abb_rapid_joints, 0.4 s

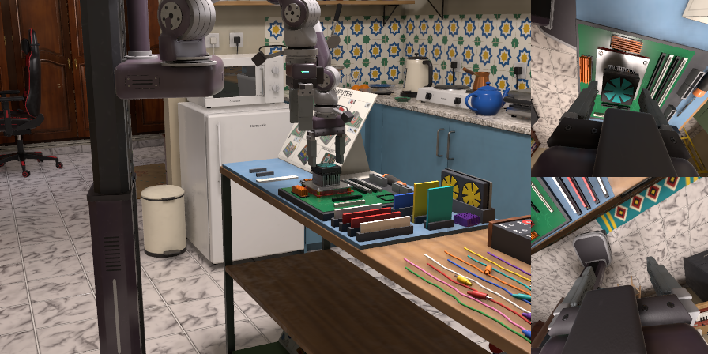R joints 39 -1 53 101 0 27 -40, 291 -379 296, 0 0 -100, 0 -100 0, 94. L joints -27 53 34 73 0 20 133, 433 2 124, 0 0 -100, 96 28 0, 76. Torso joints 914. Base. Camera 39 -1748 512, 12 96 -24, 99 -13 -1
T_ROB_R: MoveAbsJ [39.5,-0.7,52.9,101.0,0.0,26.8,-39.5], vmax, fine, tool0;
T_ROB_R: g_MoveTo 94.0;
T_ROB_L: MoveAbsJ [-26.6,52.6,33.8,73.2,-0.4,20.1,133.3], vmax, fine, tool0;
T_ROB_L: g_MoveTo 75.7;
Set_torso [914.1];
Set_base [0.0,0.0,0.0];

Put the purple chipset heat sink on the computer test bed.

T_ROB_R: MoveAbsJ [39.4,-0.7,52.9,101.0,0.0,26.8,-39.4], vmax, fine, tool0;
T_ROB_L: MoveAbsJ [-19.1,42.9,37.9,83.1,-0.1,15.8,116.6], vmax, fine, tool0;
T_ROB_L: g_MoveTo 57.0;
Set_base [0.0,0.1,0.0];
